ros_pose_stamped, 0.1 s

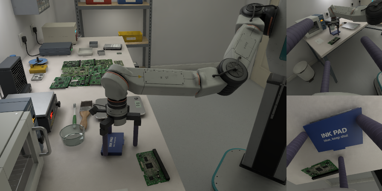R 718 -488 16, 6 -1 -100, -42 -91 -2, 116. L 635 100 276, 10 -99 -7, -99 -10 3, 116. Camera 1182 -60 552, -73 -49 -48, -57 82 1
right_pose: {position: {x: 0.7176, y: -0.4877, z: 0.0160}, orientation: {x: -0.976, y: 0.215, z: -0.031, w: 0.001}}
right_gripper: {position: 0.1159}
left_pose: {position: {x: 0.6346, y: 0.1000, z: 0.2755}, orientation: {x: 0.549, y: -0.483, z: 0.499, w: 0.465}}
left_gripper: {position: 0.1160}

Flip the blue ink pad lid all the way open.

right_pose: {position: {x: 0.7188, y: -0.4875, z: 0.0150}, orientation: {x: -0.976, y: 0.216, z: -0.031, w: 0.001}}
right_gripper: {position: 0.0920}
left_pose: {position: {x: 0.6348, y: 0.1000, z: 0.2753}, orientation: {x: 0.549, y: -0.483, z: 0.499, w: 0.465}}
